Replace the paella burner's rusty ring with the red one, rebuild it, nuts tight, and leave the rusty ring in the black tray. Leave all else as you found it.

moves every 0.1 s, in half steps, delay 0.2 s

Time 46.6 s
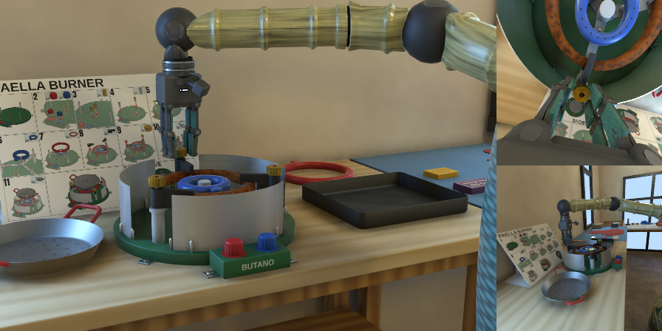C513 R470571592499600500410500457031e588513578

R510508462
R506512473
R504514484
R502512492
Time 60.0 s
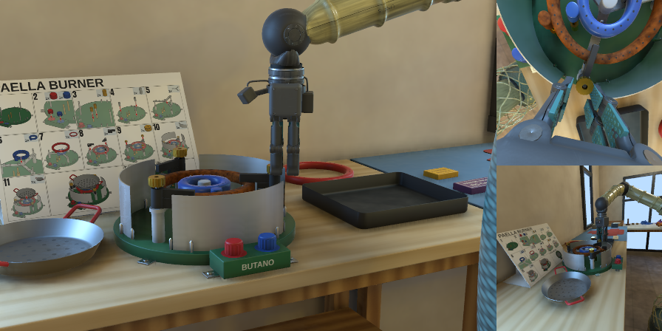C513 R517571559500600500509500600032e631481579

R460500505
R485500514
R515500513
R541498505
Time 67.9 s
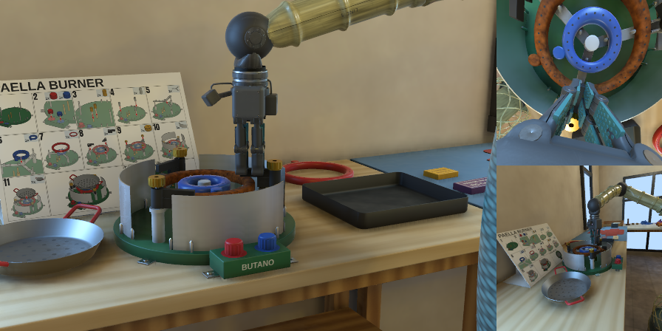C513 R504572561500600500514500599009e618484578

R504498514500538500500
R507498513501538498500
R508498514501540498500
R508498514500540500500
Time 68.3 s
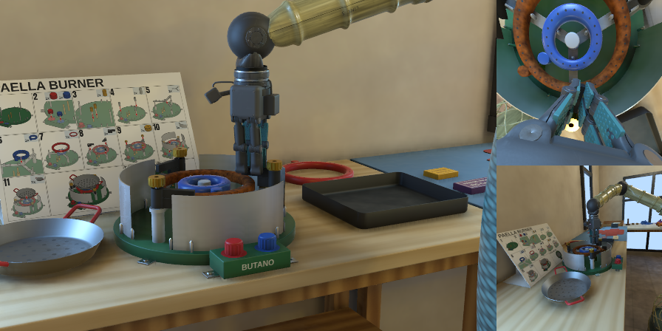C513 R505573564500600500539500592009e619482577

R509498512500538500500
R510496510500538500500
R510498510501540498500
R511498509501540498500
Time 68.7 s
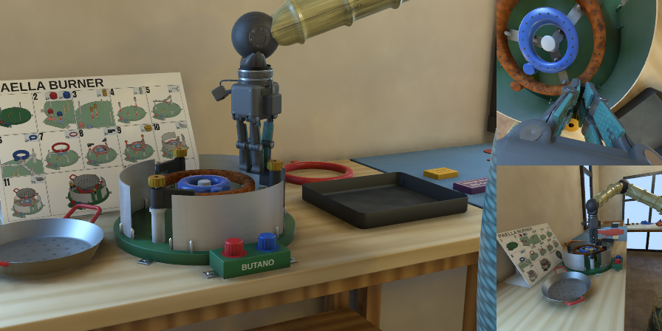C513 R507573567500600500564500577009e620479576

R511500509500538500500
R512500507500536500500
R512502507500534500500
R510504506500528500500
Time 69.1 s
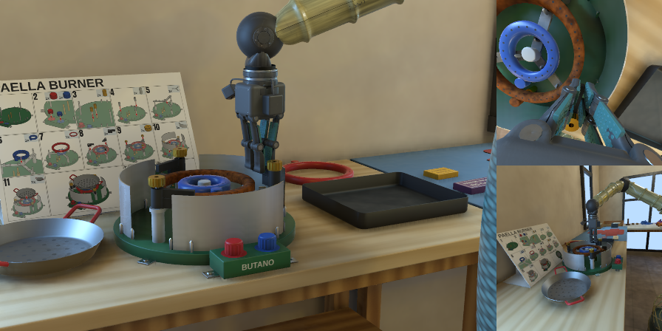C513 R509573569500600500584500554009e622475574

R506504501500516500500
R503506499
R500506500
R498506499
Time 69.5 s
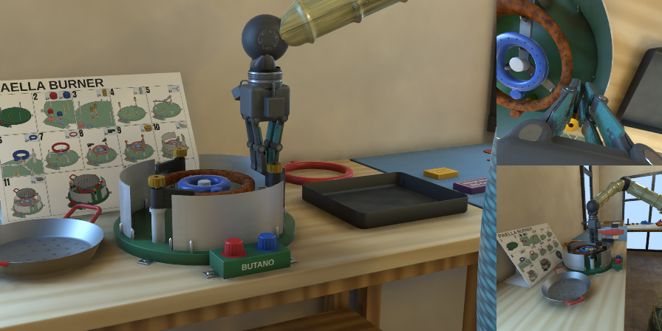C513 R511574570500600500592500539009e623473573

hold
hold
R501502498500500500523
hold
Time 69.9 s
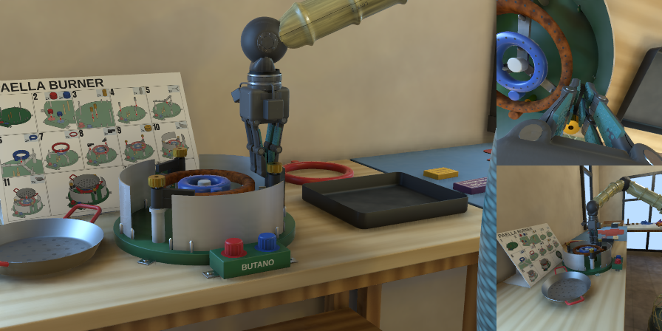C513 R511575570500600500592500540009e622474573

hold
hold
R500496500
R500482500
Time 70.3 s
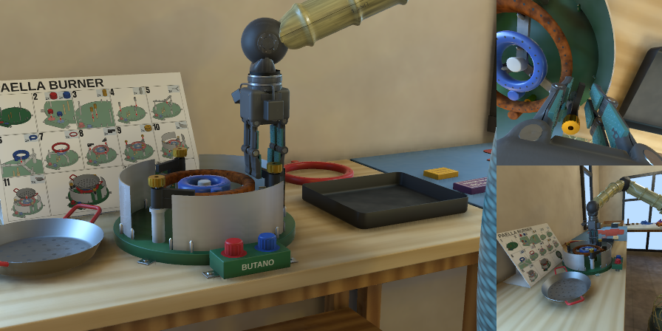C513 R511575570500600500592500540033e622474573

R498462499
R495442502500496500500
R487434507500488500500
R470448517500472500500
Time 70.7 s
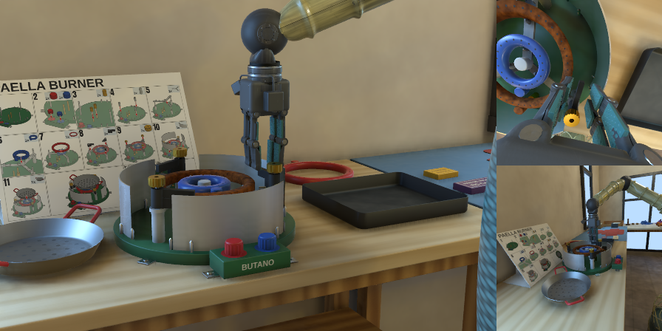C513 R511570570500600500592500540033e623472572

R453472526500454500500
R441494531500444500500
R440510533500442500500
R456532526500456500500
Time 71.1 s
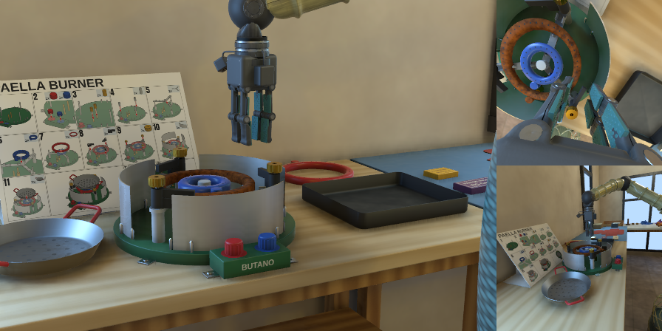C513 R502560575500600500575500566033e618475573

R472554517500472500500
R486568508502486501500
R496570503
R501556498
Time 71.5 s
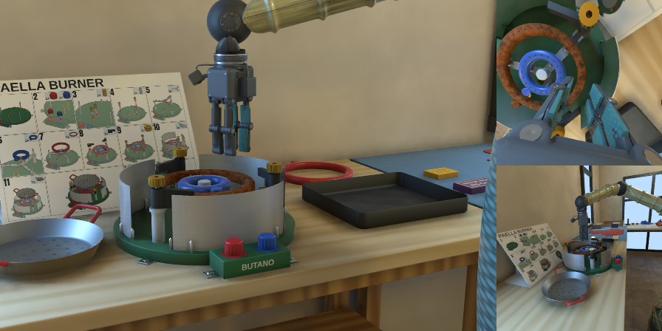C513 R495568580500600499558500582033e612483575

R501538498
R499518497
R500506500
hold
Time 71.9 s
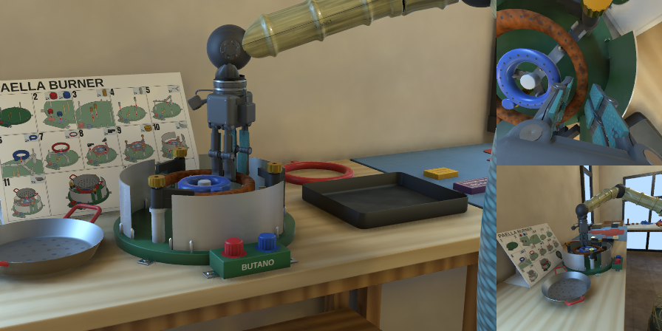C513 R495580579500600500557500582033e610488577

hold
hold
hold
R499500497500500500467
hold
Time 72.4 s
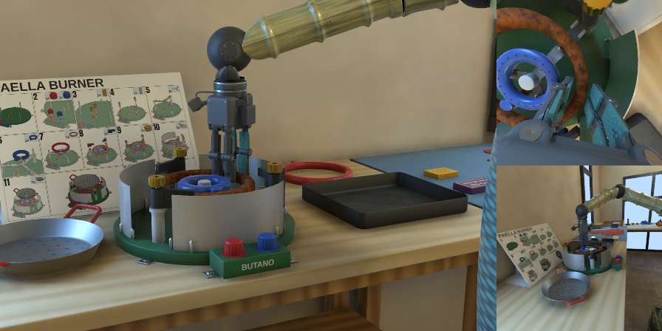C513 R495580580500600500557500582033e610488577

R500500500
hold
R500494500
R500482500
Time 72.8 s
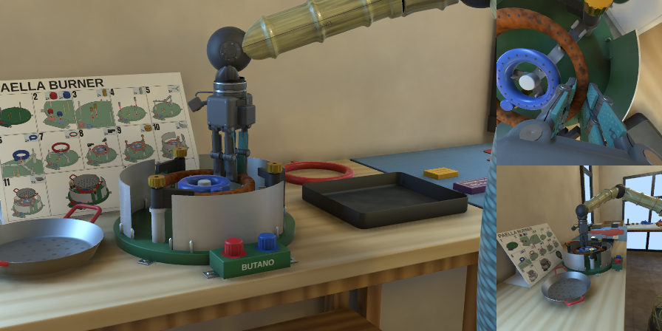C513 R495580579500600500557500582021e610488577

R500464500
R499444497
R504432500
R516424504497504501500
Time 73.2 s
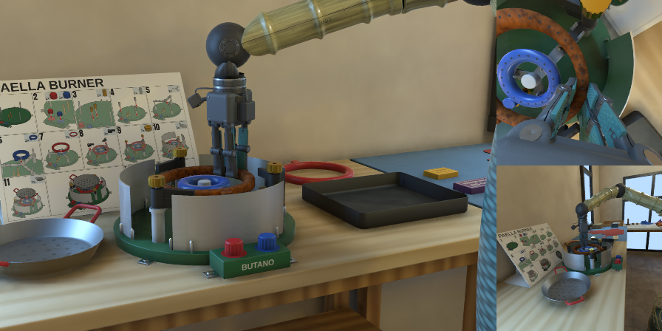C513 R495576580501600501557499582021e610486577

R537436512497508501500
R564462520499512502500
R591486530499516502500
R607494537497518501500
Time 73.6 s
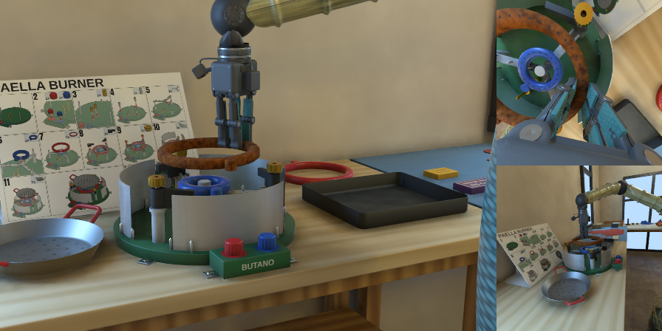C513 R500561582501600501560499580021e620479576

R615494540497520501500
R618496539497522501500
R620496540497522501500
R620496540497520501500
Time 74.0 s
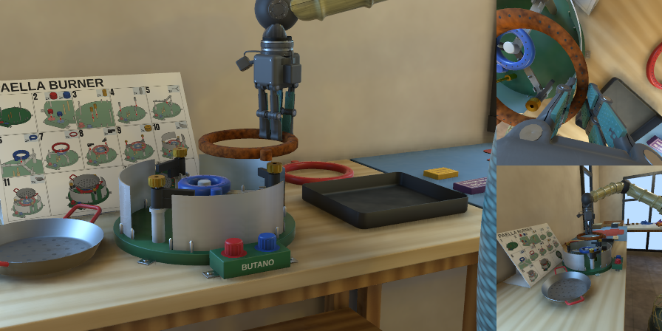C513 R524561590500600501571499570021e643477578

R620496540498520499500e616516501
R618496539498522499500
R617496541497522501500
R618496539499520502500
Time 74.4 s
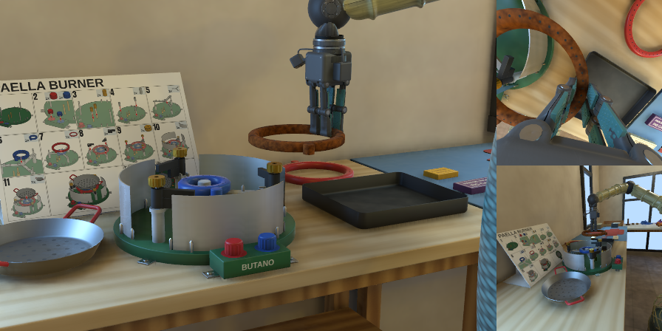C513 R546561597500600501580499560021e662478579

R618502539500520500500
R615514540498522499500
R602536535497520501500
R581562527499514502500
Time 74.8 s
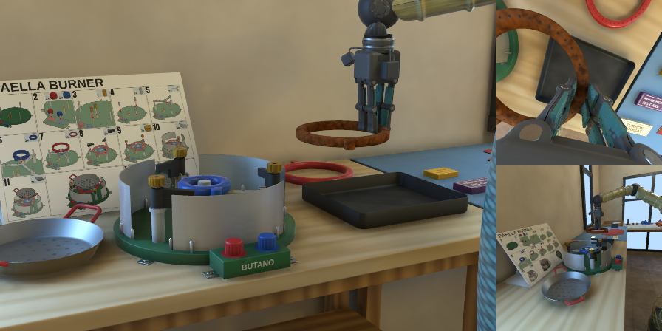C513 R572561606500600501588499547021e686483576

R555578520500508500500
R528580511500504500500
R511568504499502502500
R503548499e506528510
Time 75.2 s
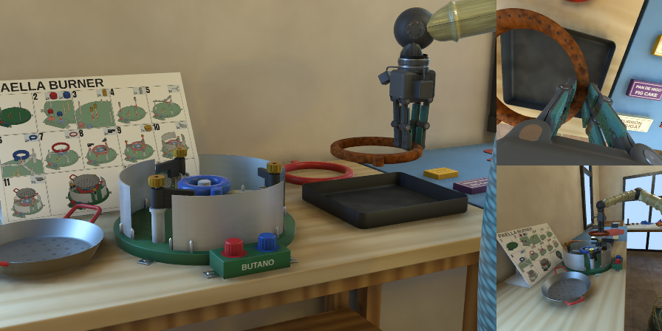C513 R590574612501600500593499537021e701491575

R501526498
hold
hold
hold
